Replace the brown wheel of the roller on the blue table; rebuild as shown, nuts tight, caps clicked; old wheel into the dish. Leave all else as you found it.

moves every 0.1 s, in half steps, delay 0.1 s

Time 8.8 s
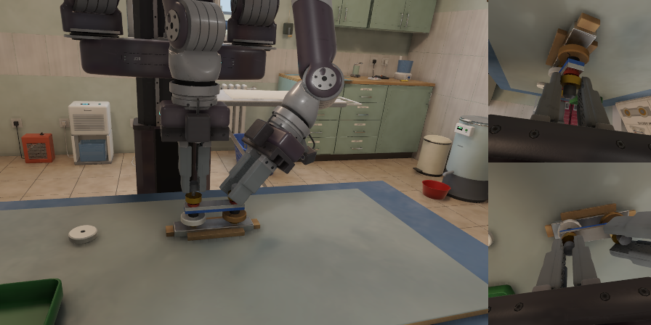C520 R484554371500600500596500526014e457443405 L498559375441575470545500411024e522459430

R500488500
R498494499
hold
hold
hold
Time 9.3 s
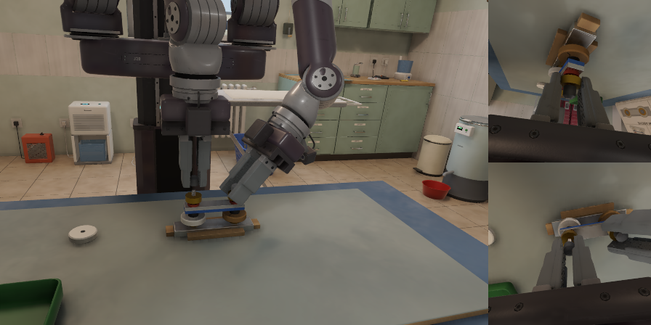C520 R485552371500600500596500526014e457442406 L498559375441575470545500411024e522459430

hold
R497500497
hold
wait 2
R486494507 L493510501
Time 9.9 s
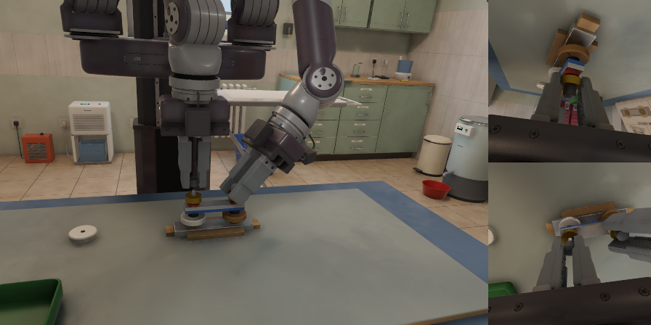C520 R485552370500600500596500526014e457442406 L498559375441575470545500411024e522459430

R472492519 L495506502
R450512535 L497502503
R432536547 L498500504
R427558549 L498498504
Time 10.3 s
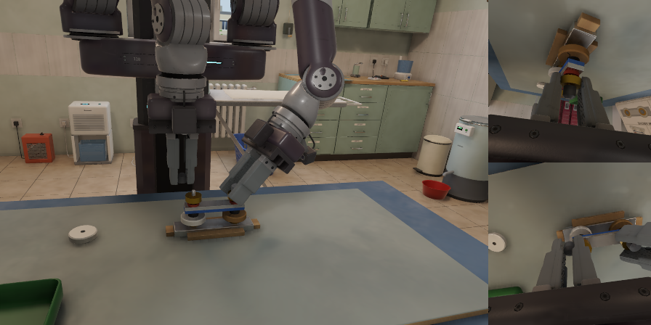C520 R475555377500600500597500526014e453439407 L498559375441575470545500411024e522459430

R437568545
R455570533
R476564520
R490544509
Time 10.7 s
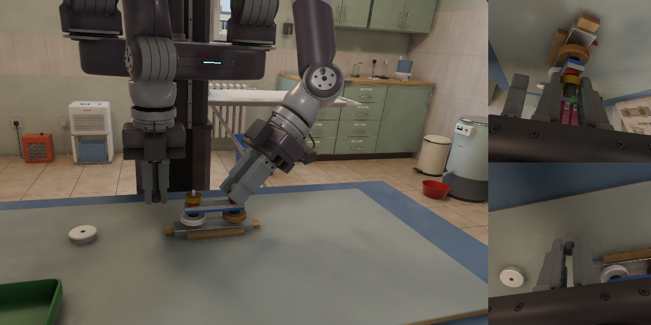C520 R466570383500600500597500526014e453447404 L498559375441575470545500411024e522459431

R497524503
R499508502
R499502502
hold
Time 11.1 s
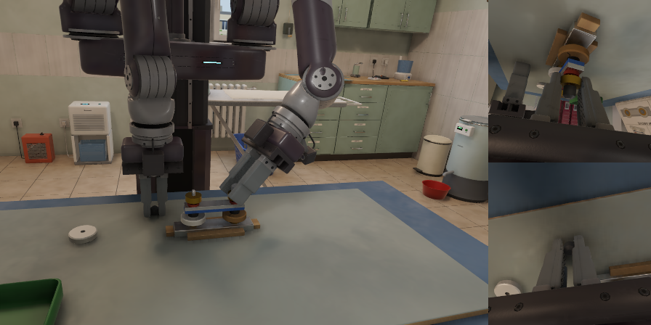C520 R466573383500600500597500526014e453450403 L498559375441575470545500411024e522459431

hold
R499500502500500500523 L498498504501500498510
L498498504501500498509
L499498502
hold
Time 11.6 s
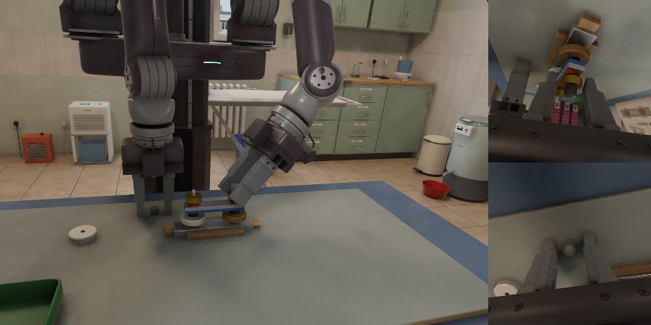C520 R466573383500600500596500526037e453450403 L498559375441575470545500411033e522458431

hold
hold
R500488500 L499494502
R502468501500502500500 L499484502
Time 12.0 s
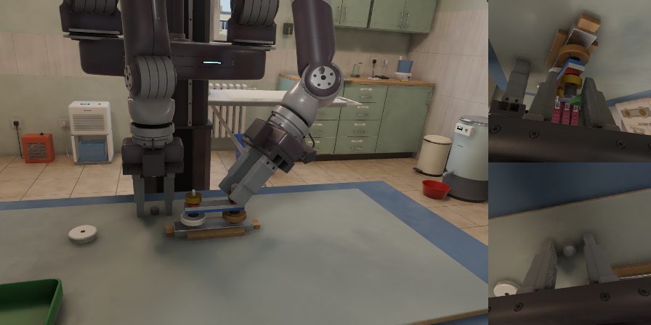C520 R466572383500600500596500526037e453449403 L498559375441575471545500411033e522458431

R511444494500506500500 L499478502
R524426484500510500500 L499476502
R540420473500516500500 L499482502
R555426463500520500500 L499490502
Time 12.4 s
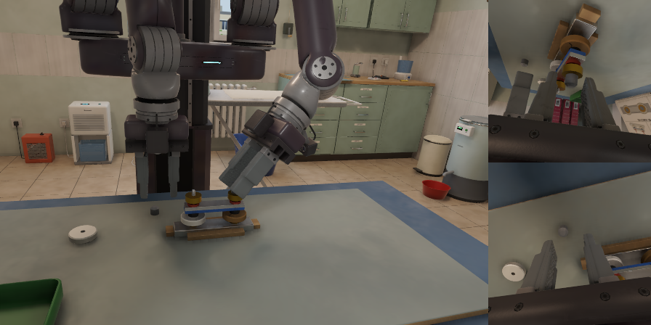C520 R471559380500600500598500519037e452440407 L498555375441575470545500411033e521455432

R564438456500522500500
R568452453500524500500
R555484463500520500500
R527530483500514500500
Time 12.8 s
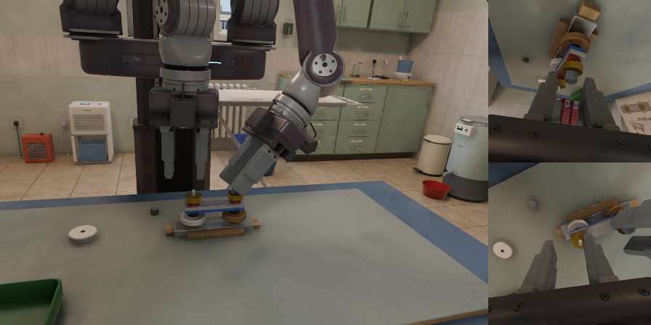C520 R484550371500600500600500504037e456439407 L498554375441575470545500411033e521455432

R507554499
R499548502
R497530501
R497512501
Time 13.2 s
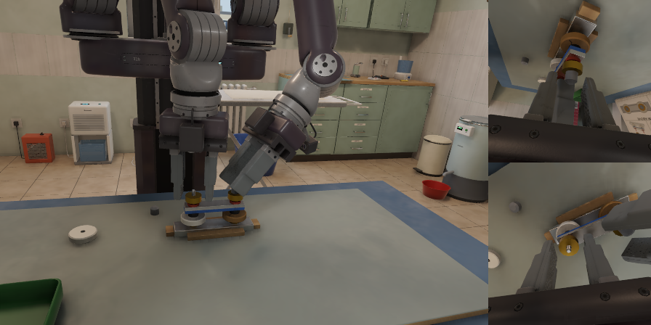C520 R485559370500600500600500501037e458447404 L498554375441575471545500411033e521455432

hold
hold
R499498502500502500500
hold
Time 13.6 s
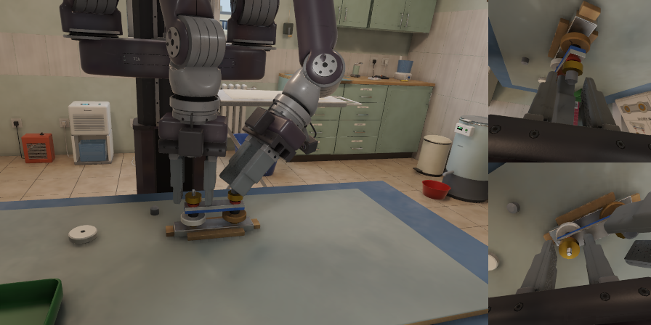C520 R485559370500600500600500500037e458447404 L498554375441575471545500411033e521455432

R497498501500500500500
hold
R497498501500500500463 L499498502500500500467
L497498501
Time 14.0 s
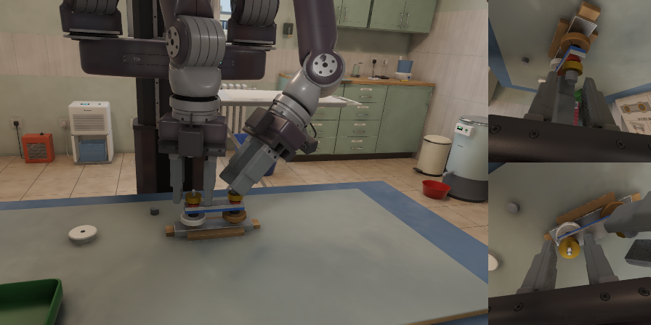C520 R485559370500600500600500500024e458447404 L498554375441575471545500411024e521455432

R498500504
hold
hold
hold
hold
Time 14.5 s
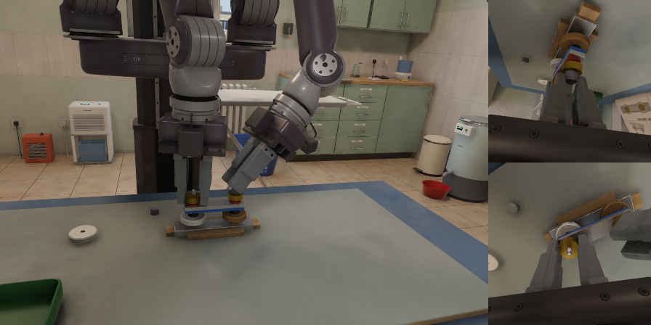C520 R485559370500600500600500500024e458447404 L498554375441576471545500411014e521455432

R498508504
R500514504
R500516504
hold
L497498501499500502500
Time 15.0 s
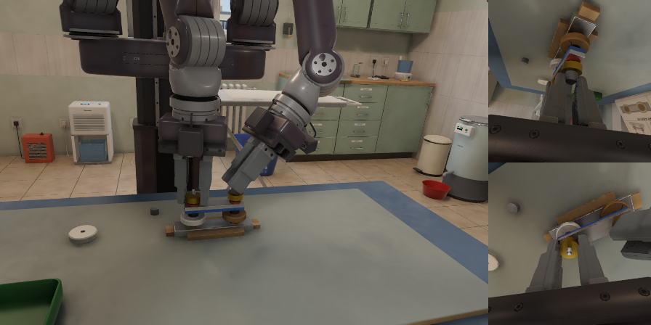C520 R485559370500600500600500500024e459447404 L498554375442576470545500411014e521455432

hold
hold
L497494501
L499490502
L501486503
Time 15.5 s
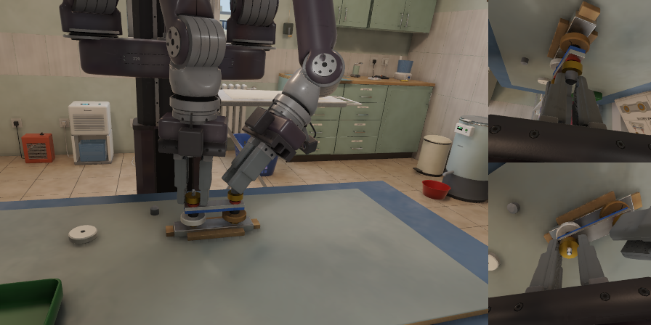C520 R485559370500600500600500500024e459448404 L498554375442575470545500411014e521454432

L502488501
L500486500
L498484499
L498488499
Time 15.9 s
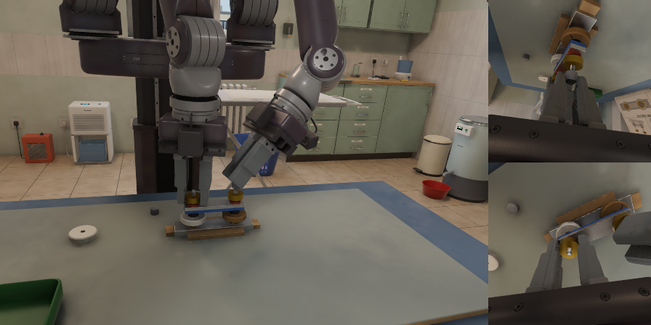C520 R485559370500600500600500500024e459448404 L498551375441575470545500411014e521452433

L500494500
hold
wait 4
L503500499
hold
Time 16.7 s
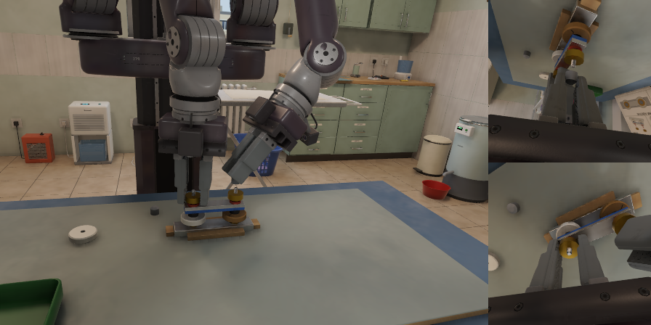C520 R485559370500600500600500500024e459448404 L498550375441575470545500411014e521452433

hold
hold
R498508504500448500500 L522508499
R498500504501400498500 L546520498
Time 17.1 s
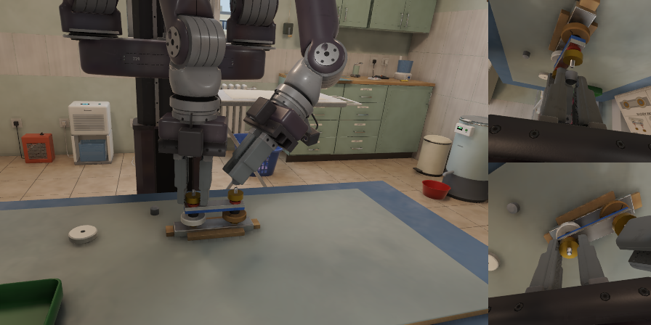C520 R485559370500600500599500512024e459448404 L500551375441575470545500411014e522453432

R498498504502376501500 L572534498
R497498503502374501500 L588540496
R497498503501374498500 L597544498
R497498503501374498500 L597548498
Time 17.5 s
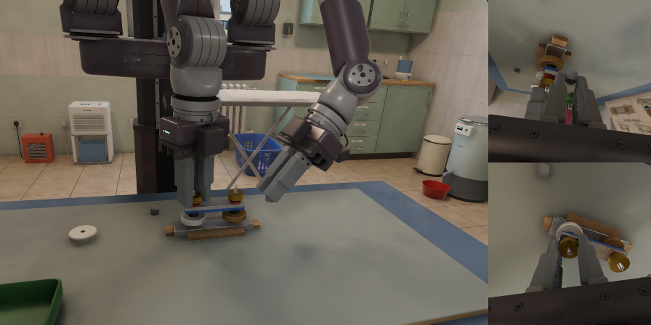C520 R485559370500600500553500585024e458447404 L518559374440575471545500411014e533462430

R497498503500376500500 L572552498
R497498501500376500500 L546552498
R497498501502376501500 L522540500
R496498500502376501500 L506526502
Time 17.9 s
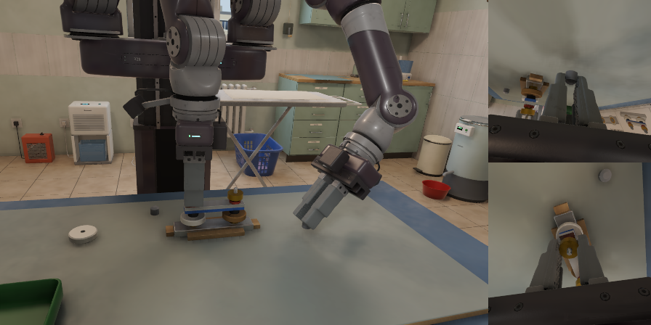C520 R485559371500600500466500594024e458447404 L529569373440575471545500411014e540473429

R496498500501378498500
R497498501501376498500 L497502501
R497498501500376500500
R497498501500376500500
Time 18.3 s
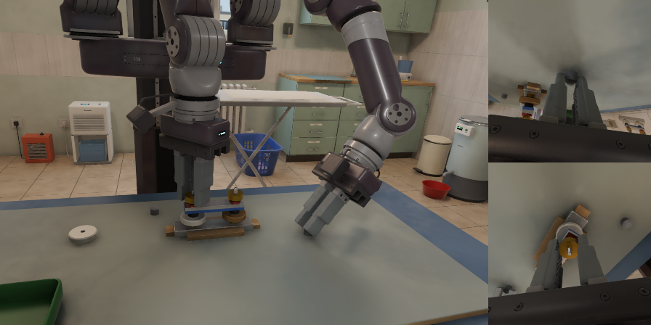C520 R485559371500600500406500533023e458447404 L529571373441575470545500411014e541474429

R497498501501376498500
R497498501501384498500
R497498501500424500500
hold
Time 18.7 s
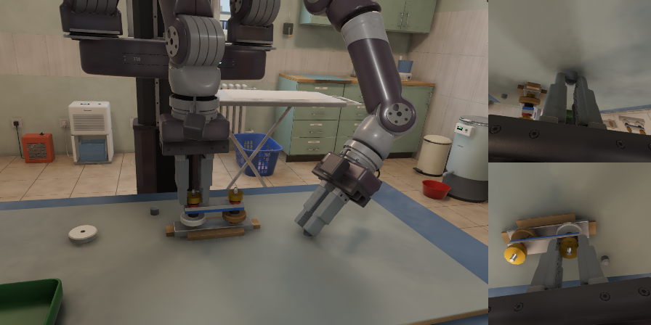C520 R484559370500600500409500459023e458447404 L529571373441575470545500411014e540474429

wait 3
R499498502
R499496502
hold
hold
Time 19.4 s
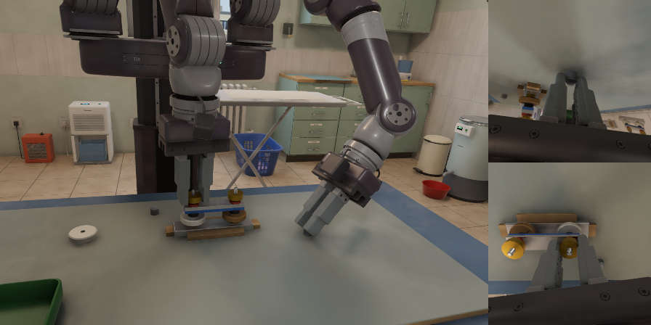C520 R485559371499600500410500457023e458447404 L529571373441575470545500411014e541474429

R499496502498548499510 L497500501500500500519
R499498502498598499509
R499498502500622500500
R497498503500624500500 L497494501
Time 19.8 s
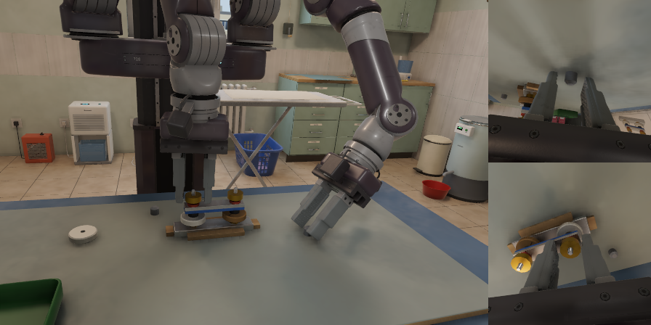C520 R485559371500600500401500511032e458447405 L529571373441575470545500411033e541475429

R497498503500624500500 L498476504502500496500
R497498503499624502500 L502454510504502491500
R497498501499622502500 L512432527512510472500
R497498501497622501500 L524422547523516451500
